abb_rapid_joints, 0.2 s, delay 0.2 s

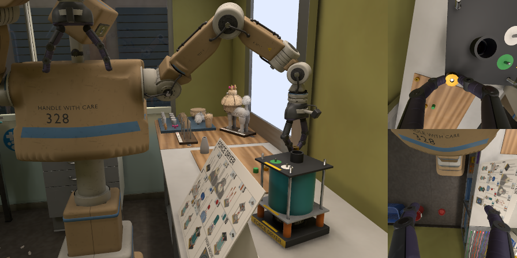R joints 152 -18 -127 47 48 107 -170, 281 46 524, 0 0 -100, 0 100 0, 126, tips 0 -74 146, 0 74 147. L joints -29 147 -68 91 23 45 -122, 200 674 244, -1 0 -100, 37 -93 -1, 18, tips 0 17 144, 0 -17 145. Torso joints 530. Base. Camera 1141 190 576, -95 16 -26, 17 99 -2
T_ROB_R: MoveAbsJ [152.3,-18.1,-127.0,46.8,47.7,107.3,-169.6], vmax, fine, tool0;
T_ROB_R: g_MoveTo 126.1;
T_ROB_R: Set_thumb [0.0,-74.4,146.1];
T_ROB_R: Set_index [0.0,73.6,146.7];
T_ROB_L: MoveAbsJ [-28.7,146.9,-68.5,91.5,23.4,45.3,-122.3], vmax, fine, tool0;
T_ROB_L: g_MoveTo 17.7;
T_ROB_L: Set_thumb [0.0,16.9,144.3];
T_ROB_L: Set_index [0.0,-17.5,145.5];
Set_torso [530.0];
Set_base [0.0,0.0,0.0];

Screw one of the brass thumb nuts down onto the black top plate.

T_ROB_R: MoveAbsJ [152.2,-18.2,-127.0,46.6,47.6,107.4,-169.7], vmax, fine, tool0;
T_ROB_L: MoveAbsJ [-32.4,147.2,-71.9,90.4,32.0,44.1,-146.9], vmax, fine, tool0;
T_ROB_L: g_MoveTo 26.8;
T_ROB_L: Set_thumb [0.0,22.9,144.8];
T_ROB_L: Set_index [0.0,-22.7,146.0];
Set_base [0.0,-0.1,0.0];
